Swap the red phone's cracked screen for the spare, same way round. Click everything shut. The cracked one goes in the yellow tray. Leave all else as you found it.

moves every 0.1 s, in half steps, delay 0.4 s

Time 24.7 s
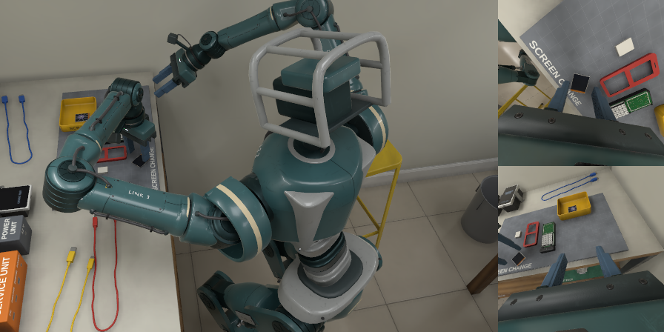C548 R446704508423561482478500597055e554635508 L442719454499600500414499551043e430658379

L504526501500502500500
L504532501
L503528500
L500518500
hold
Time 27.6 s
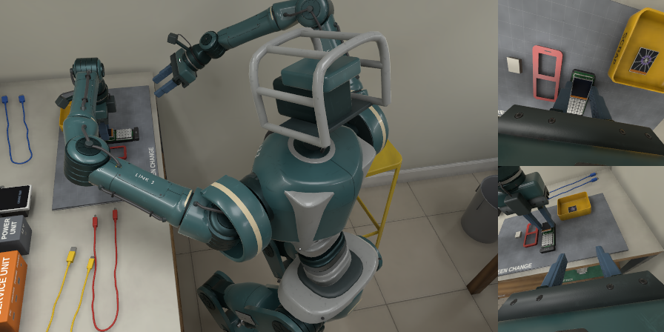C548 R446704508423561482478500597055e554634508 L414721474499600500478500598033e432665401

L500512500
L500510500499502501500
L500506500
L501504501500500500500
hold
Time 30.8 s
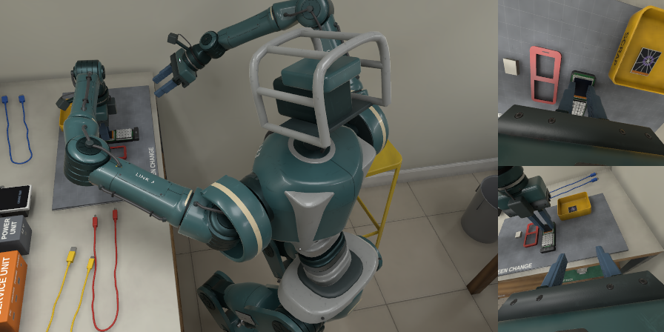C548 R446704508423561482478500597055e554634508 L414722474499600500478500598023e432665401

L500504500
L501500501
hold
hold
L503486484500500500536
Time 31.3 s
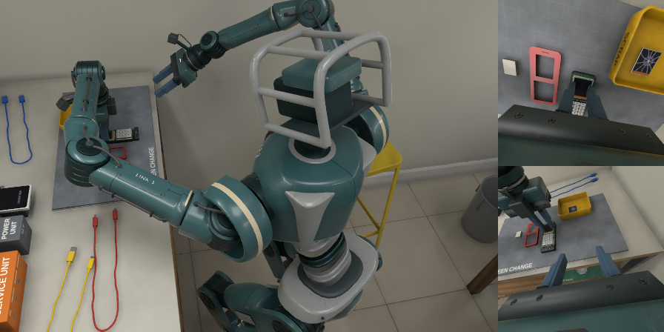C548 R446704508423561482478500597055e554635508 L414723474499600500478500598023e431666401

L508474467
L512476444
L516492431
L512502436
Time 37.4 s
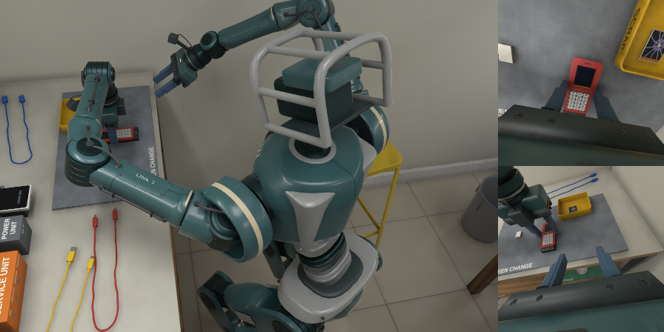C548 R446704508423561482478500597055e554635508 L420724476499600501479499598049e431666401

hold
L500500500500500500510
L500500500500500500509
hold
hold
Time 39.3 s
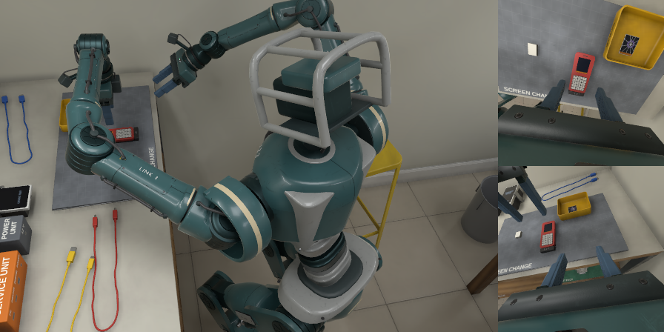C548 R446704508423561482478500597055e554635508 L420701476499600500479500598058e435656402

hold
hold
hold
hold
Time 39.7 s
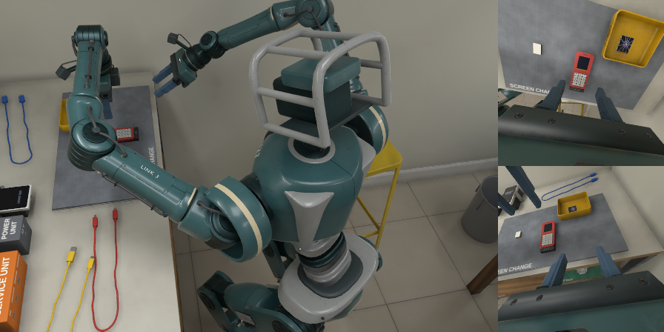C548 R446704508423561482478500597055e554635508 L420699476499600500478500598058e436655403

hold
hold
hold
hold
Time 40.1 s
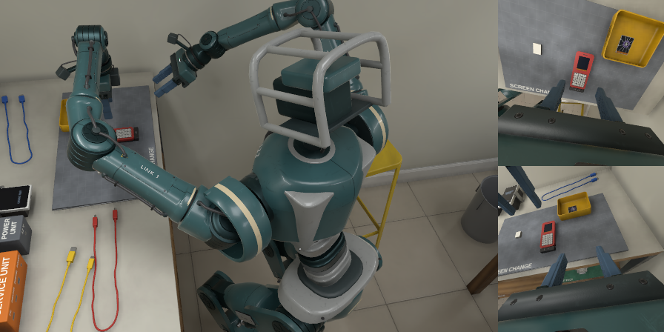C548 R446704508423561482478500597055e554635508 L420699476499600500478500598058e436655403

hold
hold
hold
hold
hold
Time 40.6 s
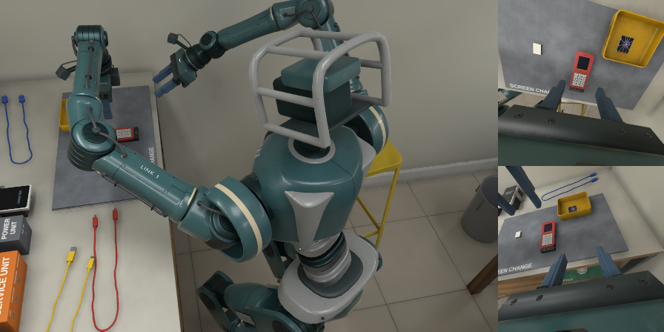C548 R446704508423561482478500597055e554635508 L420699476499600500478500598058e436655403

done
